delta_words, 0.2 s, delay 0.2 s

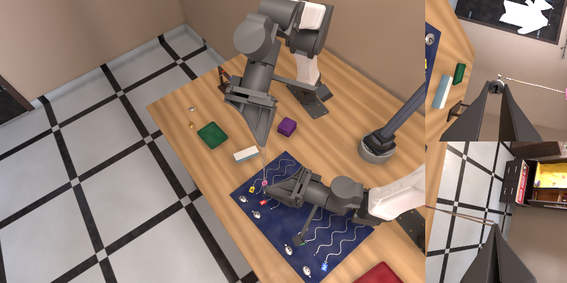R 28 489 311, -33 59 -74, -21 -81 -55, 1. L 43 751 310, -87 7 48, -8 -100 0, 18. Camera 1682, -13 83 54, 99 15 0

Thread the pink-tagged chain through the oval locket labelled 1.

R right 0 tipaway 0 close 1 L left 1 up 7 tipleft 1 close 1
